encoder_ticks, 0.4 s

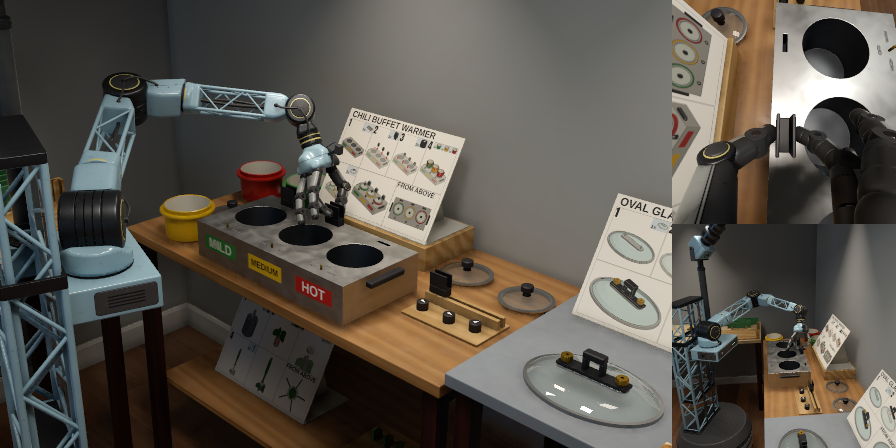R joints -71 73 -86 100 47 65 142, 716 121 154, 12 -51 -85, -96 -29 5, 18, tips 0 -21 175, 30 94 176, 0 20 177, -30 95 176. Torso joints 462. Base. Camera -287 -1910 1066, 41 82 -39, 90 -44 0
1242,2876,1065,3182,2585,2784,3666,18,0,-21,175,30,94,176,0,20,177,-30,95,176,462,0,0,2048

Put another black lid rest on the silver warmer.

1242,2875,1064,3183,2585,2783,3666,21,0,-23,174,30,96,175,0,22,177,-30,97,175,462,0,0,2048
